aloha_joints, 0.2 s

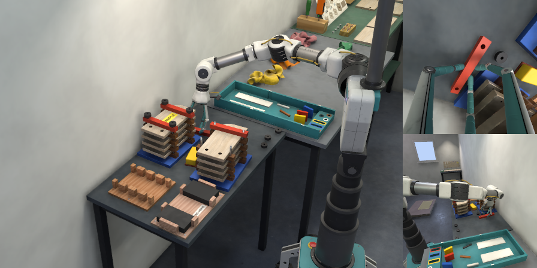R joints 86 39 -109 51 -67 65 109, 689 -273 20, 5 20 -98, 21 95 21, 28, tips 0 -22 199, 16 11 199, -16 11 199. Torso joints 364. Base. Camera 226 1748 1437, 18 -80 -57, -98 -22 0
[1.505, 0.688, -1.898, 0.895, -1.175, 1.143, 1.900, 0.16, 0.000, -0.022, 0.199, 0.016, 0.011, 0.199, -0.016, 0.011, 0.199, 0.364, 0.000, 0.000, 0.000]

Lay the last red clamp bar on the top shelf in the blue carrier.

[1.522, 0.700, -1.897, 0.914, -1.178, 1.154, 1.907, 0.00, 0.000, -0.003, 0.193, -0.003, -0.002, 0.190, 0.004, -0.002, 0.190, 0.363, 0.000, 0.000, 0.000]
